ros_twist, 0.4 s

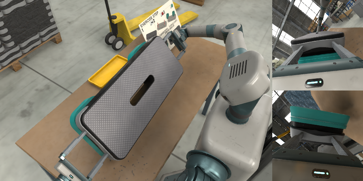R 493 -495 199, 2 100 0, -71 1 -70, 128. L 504 207 197, -5 -100 3, -71 1 -71, 128. Base. Camera 117 503 1064, 34 -56 -75, -86 -51 -1

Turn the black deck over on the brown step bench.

right_twist: {linear: {x: -0.005, y: -0.001, z: -0.045}, angular: {x: -0.05, y: 0.72, z: -0.05}}
right_gripper: {position: 0.128}
left_twist: {linear: {x: -0.003, y: 0.000, z: -0.042}, angular: {x: 0.07, y: 0.72, z: 0.05}}
left_gripper: {position: 0.128}
cmd_vel: {linear: {x: 0.000, y: 0.000}, angular: {z: 0.000}}
